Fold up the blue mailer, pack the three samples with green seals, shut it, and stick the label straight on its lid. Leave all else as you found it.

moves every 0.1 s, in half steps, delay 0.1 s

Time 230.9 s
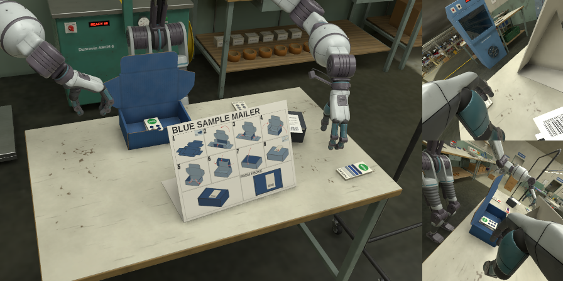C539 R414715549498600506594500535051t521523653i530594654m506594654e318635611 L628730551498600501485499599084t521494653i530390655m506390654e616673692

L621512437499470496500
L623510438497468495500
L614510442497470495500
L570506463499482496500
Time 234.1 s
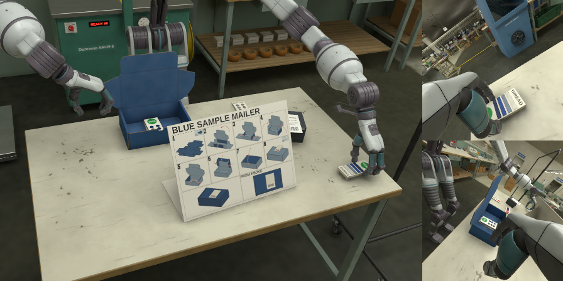C539 R414714549498600506594500534051t521523653i530594654m506594654e318635611 L655745536500600499458501591051t522476653i530405655m506404654e606674666

hold
L500498500
hold
hold
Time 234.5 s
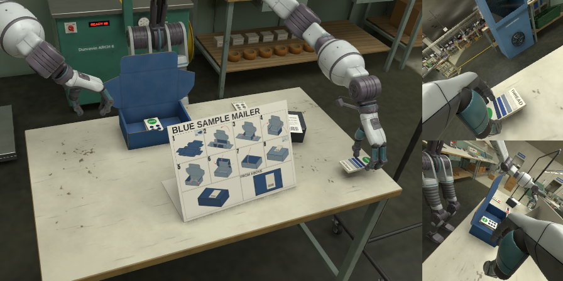C539 R414715549498600506594500535051t521523653i530594654m506594654e318635611 L655740536500600499458501591051t522476653i530405655m506404654e607672667

hold
L500500502
L499500504
L499500504
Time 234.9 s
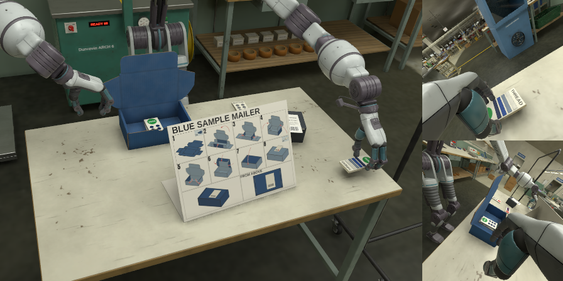C539 R414714549498600506594500534051t521523653i530594654m506594654e318635611 L655740536500600499458501591051t522476653i530405655m506404654e607672667

hold
hold
L484460507500512500500
L461424518500526500500
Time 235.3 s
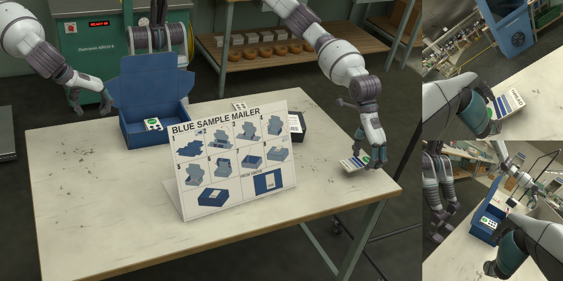C539 R414715549498600506594500534051t521523653i530594654m506594654e318635611 L655740536500600499459501591051t522476653i530405655m506404654e608672668

L428430539502530502500
L393470556502532502500e531502581
L375492564502532502500
L373492563501532504500
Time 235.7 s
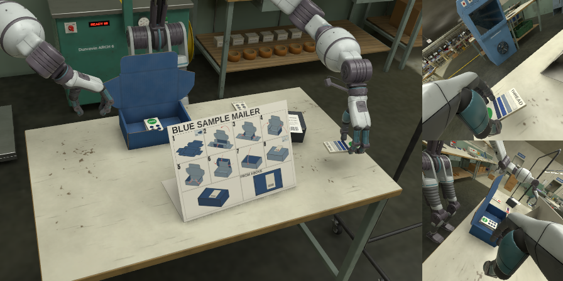C539 R414715549498600506594500535051t521523653i530594654m506594654e318635611 L637728545501600499480501598051t522476653i530405655m506404654e614671681

L373492563503532505500
L371494563503532505500
L370492565503532505500
L370492565503530505500
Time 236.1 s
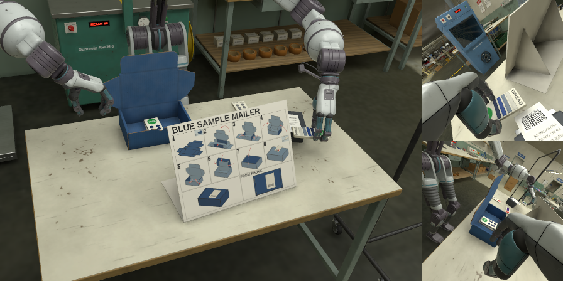C539 R414715549498600506594500534051t521523653i530594654m506594654e318635611 L610726558500600500503500600051t522476653i530405655m506404654e618672696

L373492563503530505500e510492539
L371494563503532505500
L373492563503532505500
L370494565503532505500
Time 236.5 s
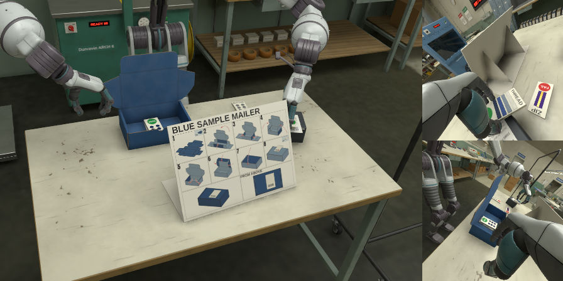C539 R414714549498600506594500534051t521523653i530594654m506594654e318635611 L583725571499600501525499597051t522476653i530405655m506404654e619671705

L371490563502532502500
L371490563502532502500
L371492563503532505500
L372492559503532505500
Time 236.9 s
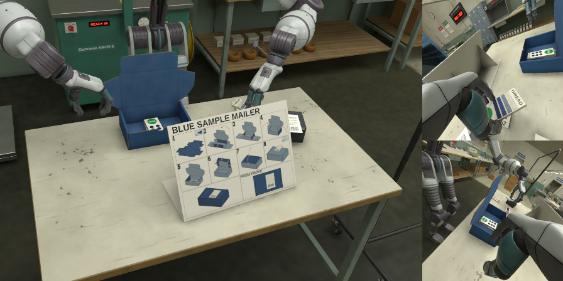C539 R414715549498600506594500534051t521523653i530594654m506594654e318635611 L556723585498600502547499588051t522476653i530405655m506404654e619673708

L372494541503532503500
L369496517502532502500
L368498486502532502500e457544410
L367502464502530502500e444544387
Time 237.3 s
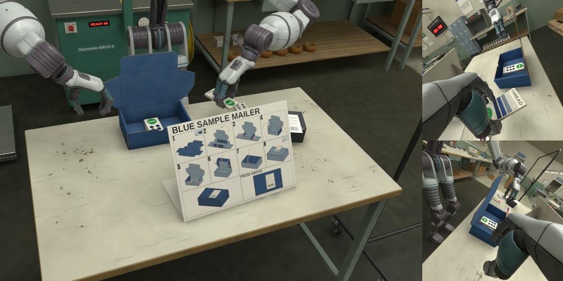C539 R414714549498600506594500535051t521523653i530594654m506594654e318635611 L529722592498600503566499575051t522476653i530405655m506404654e615679702

L366502451503530503500
L366502449502530502500
L368500449500532502500
L367502451500532502500
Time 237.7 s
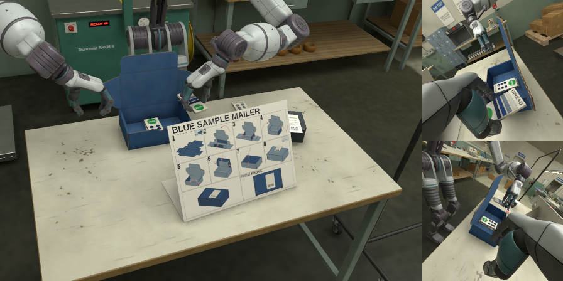C539 R414715549498600506594500535051t521523653i530594654m506594654e318635611 L500723581498600506581499558051t522476653i530405655m506404654e601688677

L367502451502530502500
L375508455502528502500
L405540466500522502500
L439574478498514502500
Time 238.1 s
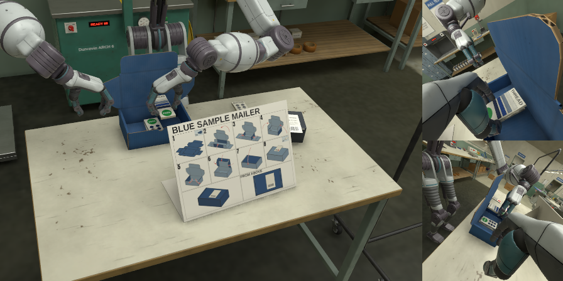C539 R414715549498600506594500535051t521523653i530594654m506594654e318635611 L473724571498600508592499539051t522476653i530405655m506404654e581691653

L473588492
L494580499
L506558501
L503534503t500488498i500508499m501505499
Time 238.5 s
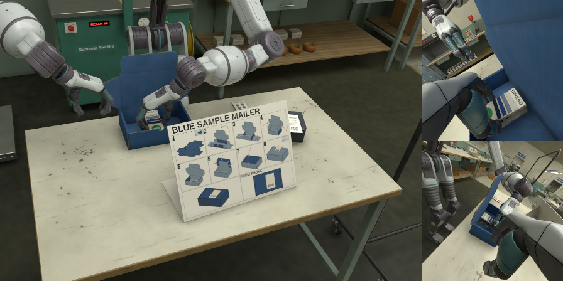C539 R414714549498600506594500535051t521523653i530594654m506594654e318635611 L468741570498600507594499535051t522476653i530405655m506404654e572697651

L502512500t500496500i500503500m500502500
L502506500500500500500t500501500i500499500m500499500
hold
Li500499500m500499500
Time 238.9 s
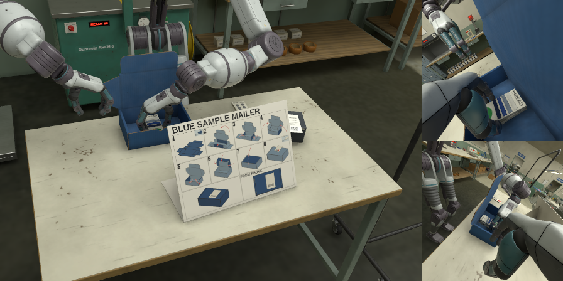C539 R414715549498600506594500534051t521523653i530594654m506594654e318635611 L468744570498600507594500535053t522478653i530404655m506403655e572698653

Lt500501500i500499500m500499500
Lt500503500i500497500m500497500
L500500500t500509500i500493500m500492500
Lt500508500i500494500m500494500
Li500497500m500498500
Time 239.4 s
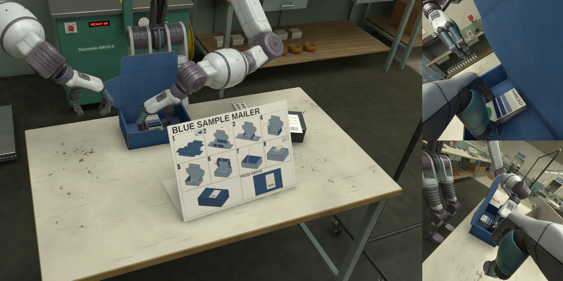C539 R414715549498600506594500535051t521523653i530594654m506594654e318635611 L468744570498600507594500535061t521481653i530400655m506399655e572699653

L500492500t500499500i500502500m500503500
L502450500t500496500i500501500m500501500
L506406501t500491500i500504500m500501500
L523398507t500497500i500502500m500503500e535460483
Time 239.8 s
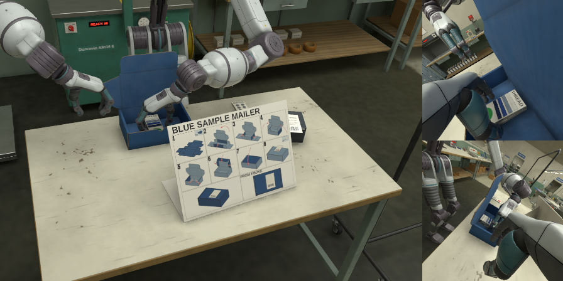C539 R414715549498600506594500534051t521523653i530594654m506594654e318635611 L468740570498600507594500535065t521484653i530398655m506398655e573698652

L545420516t500497500i500505500m500505500
L576444526t500498500i500505500m500505500
L597464534t500498500i500505500m500505500
L612478542t500498500i500502500m500501500
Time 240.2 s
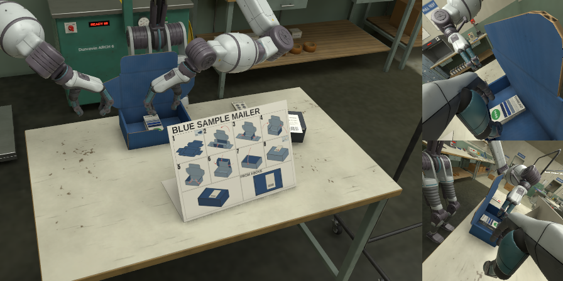C539 R414715549498600506594500534051t521523653i530594654m506594654e318635611 L477722573498600506594500535056t522479653i530403655m506402655e582690653

L615482545t500492499i500505499m500503499
L615482543500500500500t500501500i500501500m500501500
L613484542t500496500i500505500m500503500
L616484541t500504500i500499500m500501500
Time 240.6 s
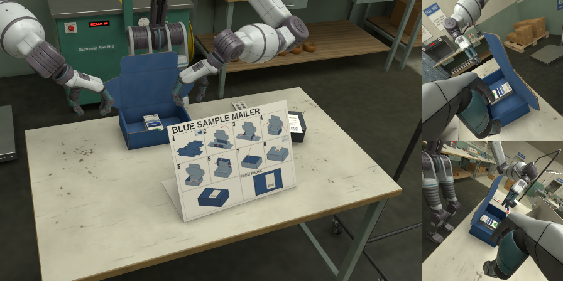C539 R414715549498600506594500534051t521523653i530594654m506594654e318635611 L501717582497600505594500535047t522474653i530407654m506405654e599685668

L608484539t500502500i500499500
L568490524
L524498510
hold
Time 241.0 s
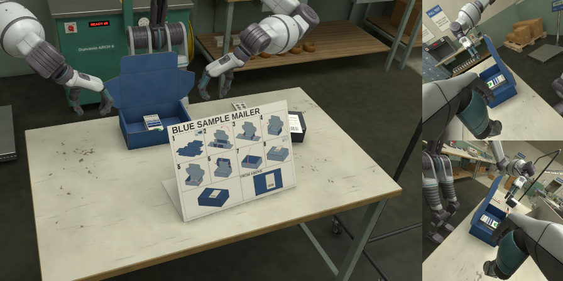C539 R414714549498600506594500534051t521523653i530594654m506594654e318635611 L522714589497600505593501536050t521477653i530407655m506406654e611678683

hold
hold
hold
L502500500
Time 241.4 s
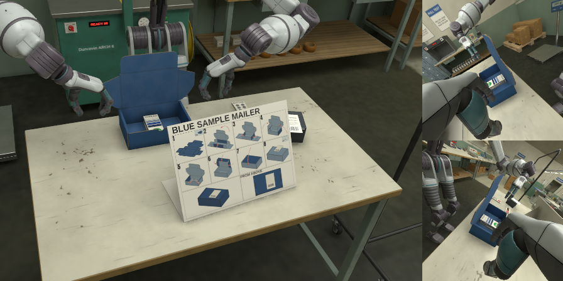C539 R414715549498600506594500534051t521523653i530594654m506594654e318635611 L522714589498600506594500535050t521477653i530407655m506406654e611678683

hold
hold
hold
L502500500
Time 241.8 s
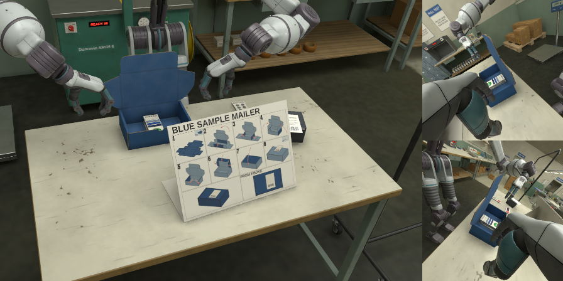C539 R414715549498600506594500535051t521523653i530594654m506594654e318635611 L522714589498600506594500535050t521477653i530407655m506406654e611678683

R502500498 L502500498
R504500499 L504500499 B498499500
R507500497 L505500497 B497498500
R507500497 L507500497 B497497500
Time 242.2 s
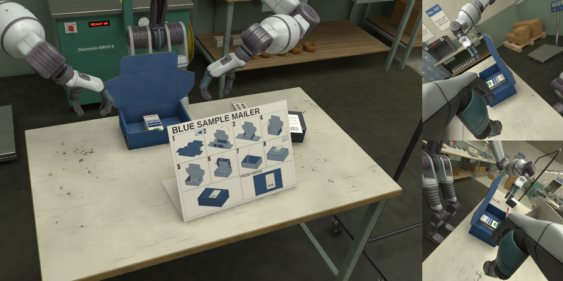C539 R414715549498600506594500534051t521523653i530594654m506594654e318635611 L522714589498600506594500535050t521477653i530407655m506406654e611678683

R507500495 L507500495 B497497500
R510500494 L510500494 B496496500
R512500492 L514500493 B495496499
R514500491 L516500493 B494495499
